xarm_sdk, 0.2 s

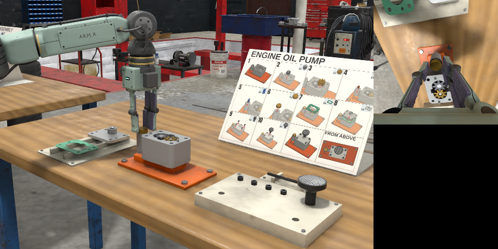R 686 323 106, 0 -1 -100, 96 29 -1, 32. Base. Camera 334 -716 420, 40 87 -28, 91 -41 1
arm.set_servo_cartesian([686.2, 323.2, 106.3, -179.7, 0.4, 106.9])
arm.set_gripper_position(225)
base.move(0.0, 0.0, 0.0)

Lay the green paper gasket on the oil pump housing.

arm.set_servo_cartesian([682.6, 325.8, 125.3, -179.7, 0.3, 107.0])
arm.set_gripper_position(509)
